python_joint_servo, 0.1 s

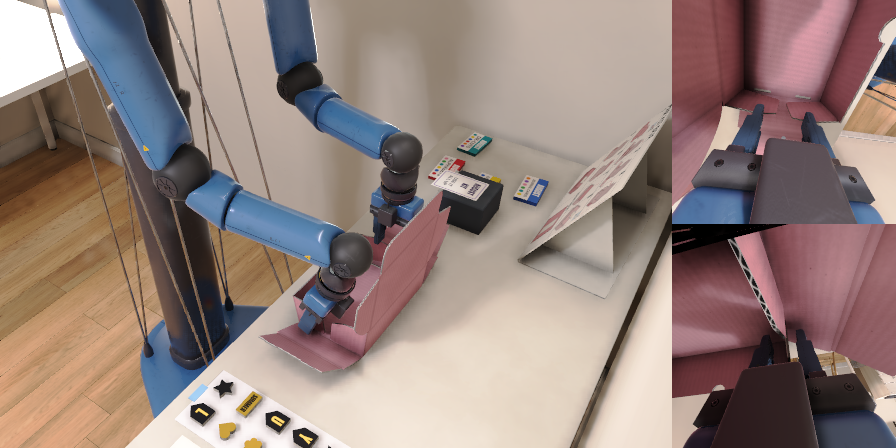R joints -12 11 70 5 -102 13, 401 -127 34, -37 0 -93, 0 -100 0, 34. L joints -17 4 90 0 -96 -73, 441 101 81, -2 0 -100, -100 1 2, 56. Torso joints 811. Base. Camera 894 -769 937, -43 64 -64, 83 56 0
right.servo_j([-0.215, 0.193, 1.224, 0.082, -1.786, 0.221])
right.gripper.move(0.034)
left.servo_j([-0.302, 0.077, 1.572, 0.004, -1.671, -1.279])
left.gripper.move(0.056)
torso.move(0.811)
base.move(0.000, 0.000, 0.000)

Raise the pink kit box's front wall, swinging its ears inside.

right.servo_j([-0.226, 0.137, 1.328, 0.056, -1.707, 0.230])
left.servo_j([-0.302, 0.072, 1.552, 0.004, -1.645, -1.277])
